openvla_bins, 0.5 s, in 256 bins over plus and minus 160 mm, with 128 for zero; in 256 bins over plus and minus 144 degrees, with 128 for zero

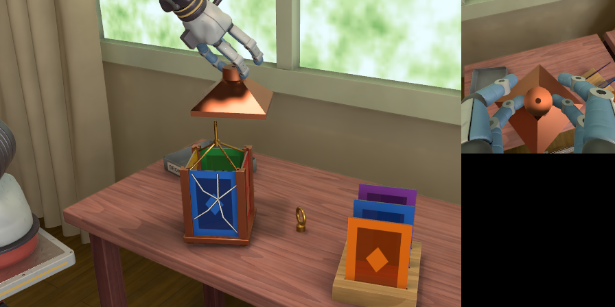R 15 -176 1120, 54 52 66, 62 29 -73, 59, tips 18 -38 147, 18 37 147, -18 26 146, -18 -27 146. Base. Camera 658, -4 -91 -40

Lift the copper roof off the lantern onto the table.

214 160 147 128 128 128 119 128 128 128 128 128 128 128 128 128 128 128 128 128 128 128
